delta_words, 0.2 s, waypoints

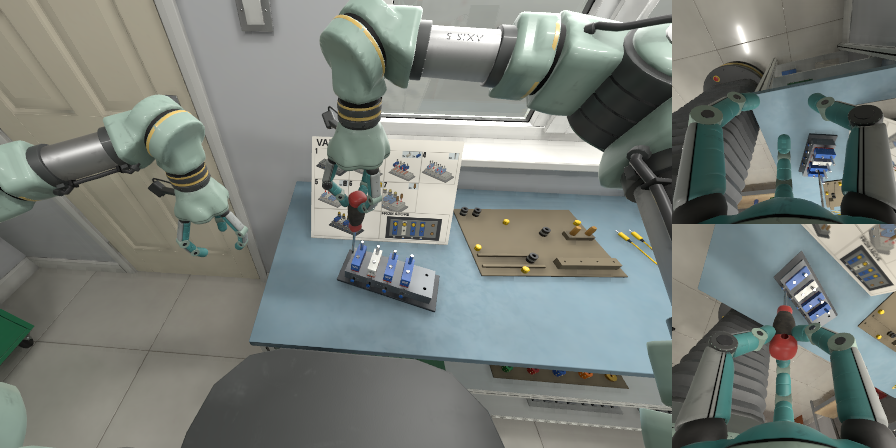R 38 311 362, 4 100 3, 100 -4 1, 22, tips 0 -20 146, 17 9 145, -16 8 145. L -238 413 353, 0 100 1, -24 0 97, 63, tips 0 39 147, 34 -20 147, -34 -20 146. Base. Head 5 46. Camera 1393, 0 72 69, 100 0 0

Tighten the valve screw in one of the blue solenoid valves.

R right 4 down 2 away 10 tipnear 1 ccw 21 tipright 2 close 14t500516492i484488490m515489490 L right 0i500500500m500500500 B500501500 E496500
